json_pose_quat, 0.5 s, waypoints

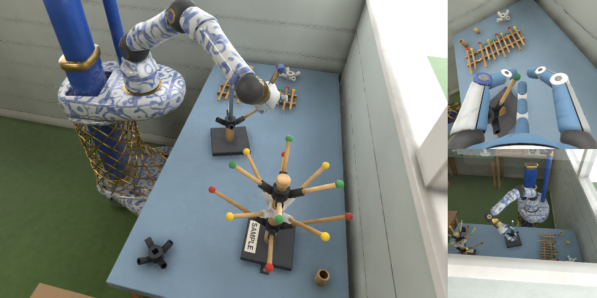R 577 -223 209, 34 71 -62, 48 -69 -53, 21, tips 0 -19 147, 16 9 146, -16 9 147. Base. Camera 469 -1070 819, -4 70 -71, 100 7 1
{"arm": {"position": [0.577, -0.223, 0.209], "rotation": [0.352, -0.883, -0.170, -0.258], "gripper": 0.021, "thumb": [0.000, -0.019, 0.147], "index": [0.016, 0.009, 0.146], "middle": [-0.016, 0.009, 0.147]}, "base": [0.000, 0.000, 0.000]}

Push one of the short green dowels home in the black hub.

{"arm": {"position": [0.579, -0.223, 0.210], "rotation": [0.347, -0.886, -0.167, -0.259], "middle": [-0.015, 0.009, 0.146]}}
